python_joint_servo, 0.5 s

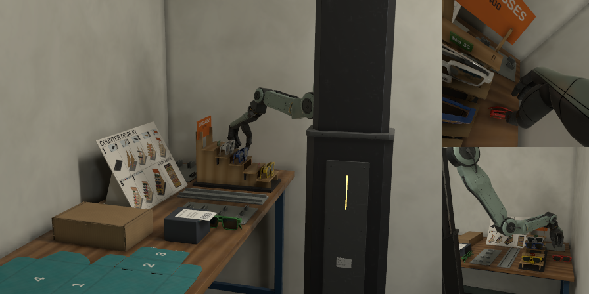R joints -48 24 72 10 -60 -28, 485 520 128, 11 -4 -99, 31 95 0, 42, tips 20 26 149, 27 86 150, 5 88 149, -16 88 145. Torso joints 802. Base. Camera -1875 -138 656, 93 30 -21, 30 -95 -1
arm.servo_j([-0.844, 0.418, 1.258, 0.181, -1.048, -0.487])
arm.gripper.move(0.042)
arm.move_thumb(0.020, 0.026, 0.149)
arm.move_index(0.027, 0.086, 0.150)
arm.move_middle(0.005, 0.088, 0.149)
arm.move_ring(-0.016, 0.088, 0.145)
torso.move(0.802)
base.move(0.000, 0.000, 0.000)

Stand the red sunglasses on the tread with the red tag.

arm.servo_j([-0.762, 0.546, 0.876, 0.446, -0.905, -1.003])
arm.gripper.move(0.043)
arm.move_thumb(0.020, 0.026, 0.148)
arm.move_index(0.027, 0.087, 0.150)
arm.move_middle(0.005, 0.088, 0.150)
